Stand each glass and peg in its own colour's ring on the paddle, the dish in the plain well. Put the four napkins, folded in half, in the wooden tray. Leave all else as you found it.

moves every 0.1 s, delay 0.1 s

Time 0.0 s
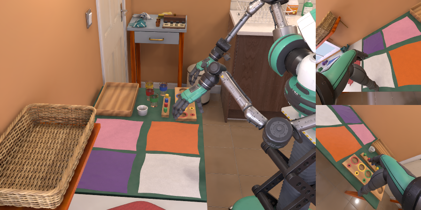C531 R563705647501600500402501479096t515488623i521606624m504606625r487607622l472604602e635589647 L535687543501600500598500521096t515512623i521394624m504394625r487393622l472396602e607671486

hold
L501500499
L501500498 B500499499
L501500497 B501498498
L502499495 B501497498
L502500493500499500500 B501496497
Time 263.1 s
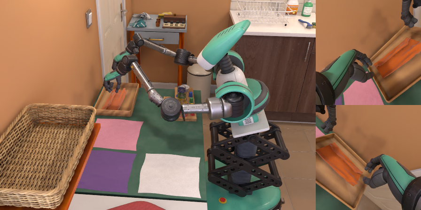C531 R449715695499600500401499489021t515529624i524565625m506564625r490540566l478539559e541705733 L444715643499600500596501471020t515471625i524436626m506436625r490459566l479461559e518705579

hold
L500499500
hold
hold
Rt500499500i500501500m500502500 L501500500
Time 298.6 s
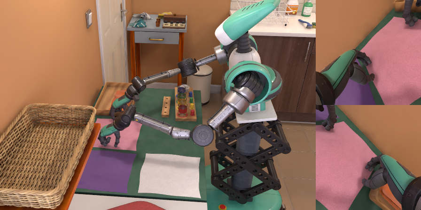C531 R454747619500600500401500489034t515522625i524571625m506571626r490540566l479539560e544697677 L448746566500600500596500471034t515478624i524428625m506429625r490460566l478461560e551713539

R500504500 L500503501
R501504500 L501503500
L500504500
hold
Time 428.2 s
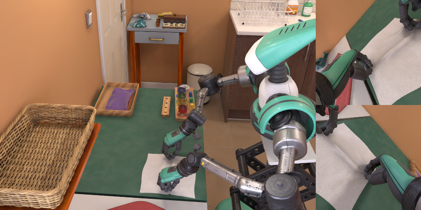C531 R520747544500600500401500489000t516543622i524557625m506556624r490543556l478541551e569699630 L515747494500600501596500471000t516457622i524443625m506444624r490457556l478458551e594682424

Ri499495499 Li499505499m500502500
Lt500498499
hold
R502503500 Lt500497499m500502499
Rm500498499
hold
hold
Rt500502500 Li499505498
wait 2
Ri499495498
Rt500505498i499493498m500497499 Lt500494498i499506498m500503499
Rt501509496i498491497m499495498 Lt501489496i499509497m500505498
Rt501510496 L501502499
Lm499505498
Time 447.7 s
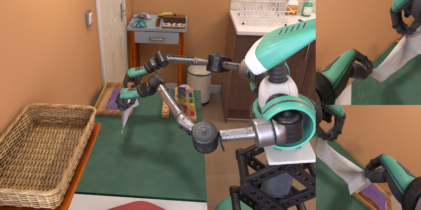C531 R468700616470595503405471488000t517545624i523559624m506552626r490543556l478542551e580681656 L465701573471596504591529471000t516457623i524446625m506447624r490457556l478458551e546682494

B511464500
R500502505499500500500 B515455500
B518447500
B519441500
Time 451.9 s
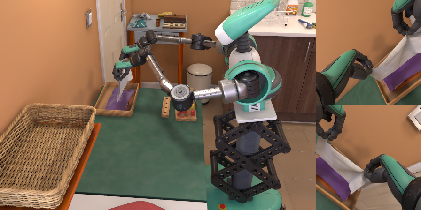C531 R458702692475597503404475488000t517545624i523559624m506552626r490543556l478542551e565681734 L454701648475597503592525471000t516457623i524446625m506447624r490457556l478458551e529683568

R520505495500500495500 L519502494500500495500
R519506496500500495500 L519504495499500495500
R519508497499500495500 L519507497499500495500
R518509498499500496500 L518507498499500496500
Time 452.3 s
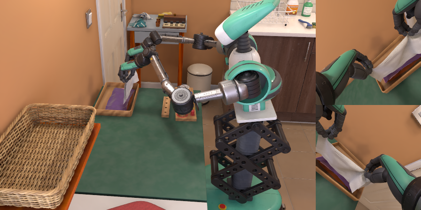C531 R466704690481598502402481489000t517545624i523559624m506552626r490543556l478542551e568681737 L462702645481598502594519471000t516457623i524446625m506447624r490457556l478458551e530685564

R514508498500500497500 L513506499499500497500
R509506499500500497500 L509505499500500498500
L505503499500500498500
R501501500
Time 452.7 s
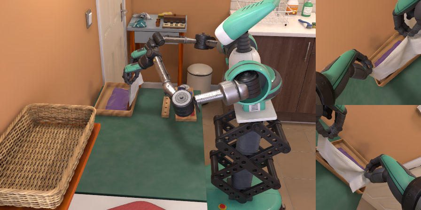C531 R471707689485599501402485489000t517545624i523559624m506552626r490543556l478542551e571682739 L467705645484599502595515471000t516457623i524446625m506447624r490457556l478458551e530687562

hold
hold
hold
hold
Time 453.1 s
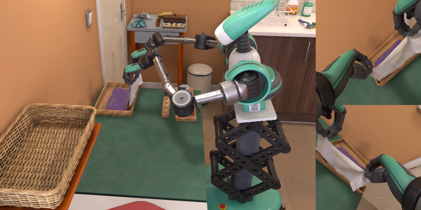C531 R471707689485599501402485489000t517545624i523559624m506552626r490543556l478542551e571682739 L467705645485599501595514471000t516457623i524446625m506447624r490457556l478458551e530687562

hold
hold
hold
hold
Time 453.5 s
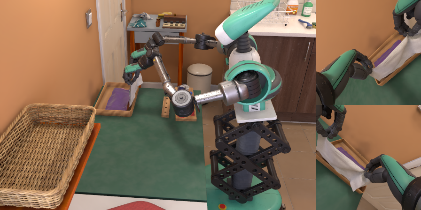C531 R471707689485599501402485489000t517545624i523559624m506552626r490543556l478542551e571682739 L467705645485599501595514471000t516457623i524446625m506447624r490457556l478458551e530687562

R500501500 L499501500
R499503500 L499503500
R498505500 L498505501
R497505500 L497506501
R497506501 L496507501
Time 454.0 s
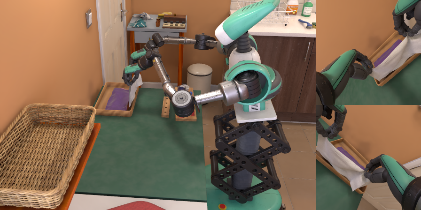C531 R471709689485599501402485489000t517545624i523559624m506552626r490543556l478542551e571682738 L467707645485599502595514471000t516457623i524446625m506447624r490457556l478458551e531687562

R496508501 L496509500e500500499
R495510501 L495510501
R494510500 L493511500
R493511501 L491512501
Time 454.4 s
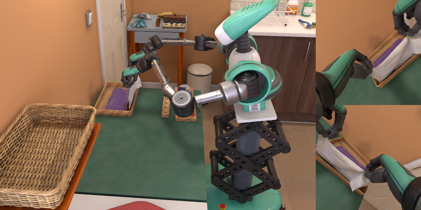C531 R469713689485599501402486489000t517545624i523559624m506552626r490543556l478542551e570683738 L465710646485599501595514471000t516457623i524446625m506447624r490457556l478458551e531688562

R491512501 L489513501
R489512501 L488512502
R489511501e494501495 L488512501
R489511501500500501500e495500496 L488511501
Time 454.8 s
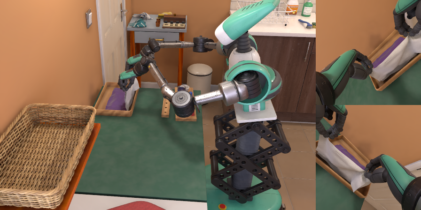C531 R465718690486599501402486489000t517545624i523559624m506552626r490543556l478542551e569685736 L460716646486599501595514471000t516457623i524446625m506447624r490457556l478458551e531689564

R489510501 L488511501500500501500
R489511501500500502500 L488511501500500502500
R489511501 L488511501501500503500
R489510501501500503500 L488511501501499503500
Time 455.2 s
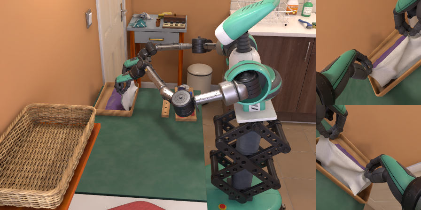C531 R460723690484599501402484489000t517545624i523559624m506552626r490543556l478542551e566686734 L455721646484599501594516471000t516457623i524446625m506447624r490457556l478458551e531690567

R488509501501500503500 L487511501500499503500
R488509501500500503500 L487511501500500503500
R488510501500500503500 L487511501501500503500
R488510502500501503500 L488511501501500503500
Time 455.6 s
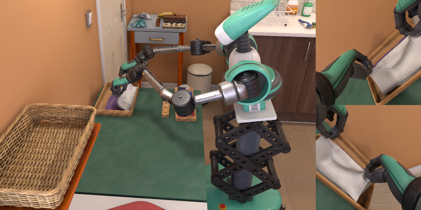C531 R455727691480598502403481489000t517545624i523559624m506552626r490543556l478542551e564688731 L449725647480598502594519472000t516457623i524446625m506447624r490457556l478458551e531691570

R488510501500500503500 L488510501500500504500
R488510501500500504500 L487510501500500504500
R488510501 L487510501500500503500
R488509502501500503500 L487510501500500503500
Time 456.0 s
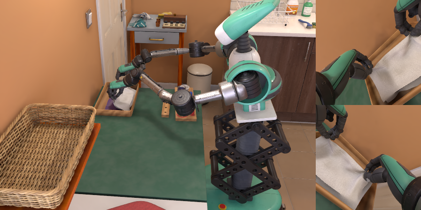C531 R449731691476597502403476489000t517545624i523559624m506552626r490543556l478542551e562690728 L443730647476597502593524472000t516457623i524446625m506447624r490457556l478458551e532692573

R487508501501500503500 L487510502501500503500
R488509501500500503500 L487510501501500503500
R488509501500500503500 L487510501500500503500
R489509501 L488509501
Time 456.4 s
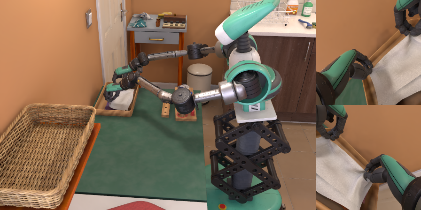C531 R444735692473596502404473489000t517545624i523559624m506552626r490543556l478542551e560692725 L437735648472596503592527472000t516457623i524446625m506447624r490457556l478458551e532693577

R489507501 L489508502
R491506501 L490507501e500493513
R492505501 L492506500e500492512
R493505501 L494505500e500493511
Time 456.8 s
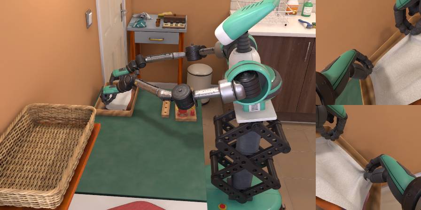C531 R440738692472596502405472488000t517545624i523559624m506552626r490543556l478542551e557693721 L433738649471596502592528472000t516457623i524446625m506447624r490457556l478458551e533691583

R494503500 L495504501e501494510
R496503500 L496504501e501496509
R497502501 L496502500e501496508
R498500500
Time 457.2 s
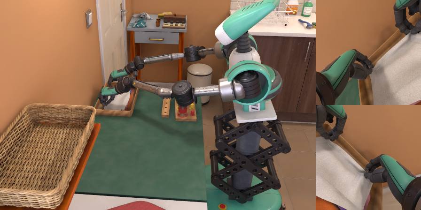C531 R437740693472596502405472489000t517545624i523559624m506552626r490543556l478542551e555693718 L431740649471596503592528472000t516457623i524446625m506447624r490457556l478458551e533689588

hold
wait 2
L500500500
hold
hold
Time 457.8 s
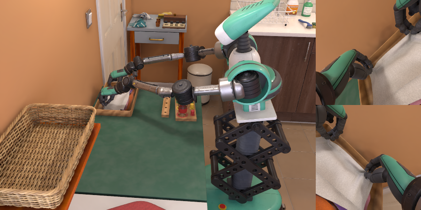C531 R437740692471596503405472489000t517545624i523559624m506552626r490543556l478542551e555693718 L430740649471596502592528472000t516457623i524446625m506447624r490457556l478458551e533688589

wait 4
L500499500
R500499501
hold
hold
hold
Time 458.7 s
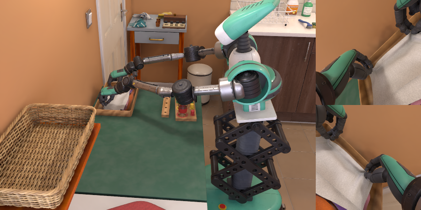C531 R437740693471596503405472489000t517545624i523559624m506552626r490543556l478542551e555693718 L430740649471596502592528472000t516457623i524446625m506447624r490457556l478458551e533688589

R500500499t500514494m499491495 L500500500l500501500
R500501499t499505497i499500500m500497497r500499502l501499502 L500501500t500496498i498503499m500500499r500501502l501502502
Rt498492500i500504501m500507499r501497505l501497504 Lt500506501i499495500m500494501r500502506l502503504
R501501500t498484501i501506502m501512500r500498506l501498507 L500501500t499512501i500491500m500490501r500504507l501501505e499497500
Rt497483501m500512500r500499505 Lt499513502i500491500m500491501r500501507l500501504e499496500
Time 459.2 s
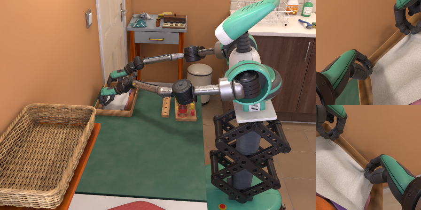C531 R437741693471596503405472489001t517542623i523561625m506556625r490541559l479540554e555693718 L430740649471596503592528472000t516459623i523444625m506444624r490459560l479460554e533688590

Rt499489501i501503500l500500504 Lt499508501
Rt500496500m500502500r500500502 Li500498500r500500502l500500502
Rr500500502 Lr500500501
Rr500500502 Lr500500501l501500502
Rr500500502 Lm500501500
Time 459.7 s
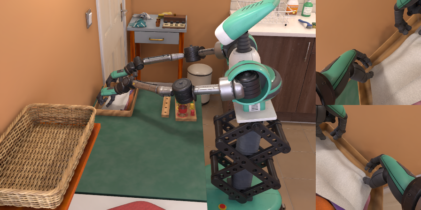C531 R437741693471596503405472489021t515529624i524565625m506565625r490541564l478539559e555694718 L430741649471596502592528472018t515470624i524437625m506437625r490460565l478460558e533687590

hold
Ll500500501
R500499500 L501499500
R500497500 L501496500
R501493500 L501493500
R502489500 L501488500e496493492
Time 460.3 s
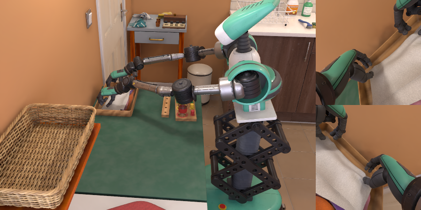C531 R437740693471596503405472489021t515529624i524565625m506565625r490541566l478539559e555693718 L430740649471596502592528472017t515470624i524437625m506437625r490460566l479461559e533687589

R503486500 L503485500e495491489
R504482500 L504481499
R505479500 L506478499
R507479499 L508477499
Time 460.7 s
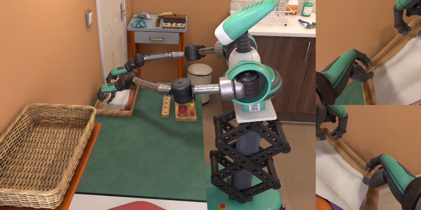C531 R438735693471596503405472489022t515528624i524565625m506565625r490541566l478539559e556692720 L431734649471596502592529472017t515470624i524437625m506438625r490460566l479461560e531684585

R508479499500500499500 L509477499500500499500
R510479500500500497500 L511479498500500497500
R512480499499500495500e502488509 L514481497500500495500
R515483500499500495500 L516483496500500494500
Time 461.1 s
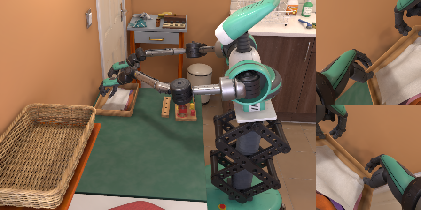C531 R441726692473596503404473489022t515528624i524565625m506565625r490541566l478539559e557689723 L435725648472596502592527472017t515470624i524437625m506438625r490460566l479461560e529681578

R516484501500500495500 L518486495499500494500
R518486501500500495500 L520487495499500495500e498491484
R518487501499500494500 L521488495500500495500
R519488501499500494500 L520489495500500494500
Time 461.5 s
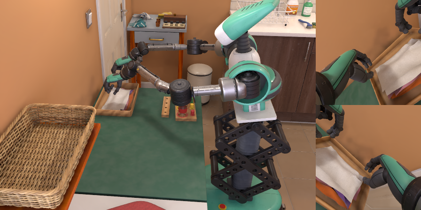C531 R448720693480598502403480489022t515528624i524565625m506565625r490541566l478539559e559685728 L442719646480598502594520472017t515470624i524437625m506438625r490460566l479461560e528678571

R518488501499500495500 L519490495499500494500
R516490501500500495500 L517490496499501495500e501502491
R513492501500500496500 L514492497500501496500e501502492
R510494500500500497500 L510495497500500497500
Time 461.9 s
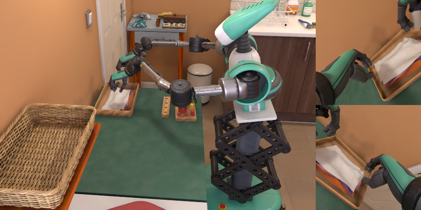C531 R455715693487599501401487489022t515528624i524565625m506565625r490541566l478539559e562683731 L451715645487599501595513472017t515470624i524437625m506438625r490460566l479461560e528677566

R507495500499500498500 L507496498
L504498499500500498500
L502499500
hold
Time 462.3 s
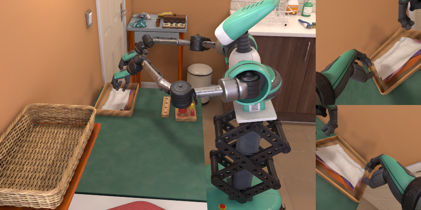C531 R459713693490599501401490490022t515528624i524565625m506565625r490541566l478539559e563682732 L454713644490599501595510471017t515470624i524437625m506438625r490460566l479461560e528677564

hold
hold
R505498500t500494500i500506500m500507500 L504498497t500506500i500494500m500493500
R510496499t500488500i500512500m500512500 L509496493500500501500t500511500i500488500m500488500
R516493499t500484500i500516500m500516500 L515493488t501516500i500484500m500483500
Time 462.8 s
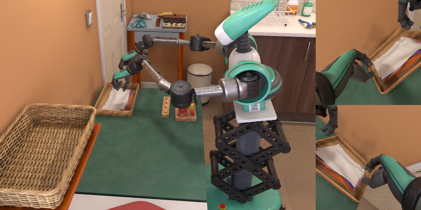C531 R459713693490599501401490489024t515527624i524566625m506566625r490541566l478539559e564682733 L455713643491600501595509471020t514471624i524436625m506436625r490460566l479461560e528677563

R521491498501500501500t500482500i500518500m500517500 L520491485t501518500i500483500m500482500
R526489498t500482500i500518500m500518500 L524489481500500501500t500518500i500483500m500482500
R530488498t500487500 L528488479t500515500i500485500m500486500
R532488498500499500500 L529487478i500491500e508495469
